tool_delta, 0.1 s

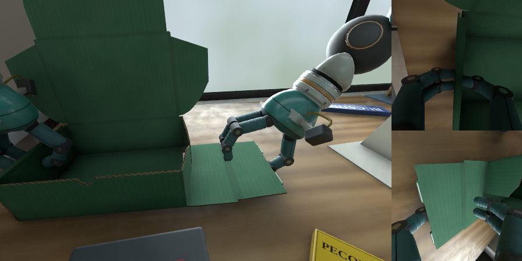R 86 212 259, -57 82 -3, -82 -57 -4, 60, tips 0 -39 137, 12 38 139, -12 38 139. L -261 208 240, 7 99 16, 100 -8 6, 4, tips 0 12 129, 12 -10 130, -12 -10 130. Base. Head -7 29. Camera 245, 0 49 87, 100 0 0

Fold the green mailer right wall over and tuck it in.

R500500499500500500501t500500500i500500499m500500500 L501503500509500501496t500488492i500511494m500511494 B500500500
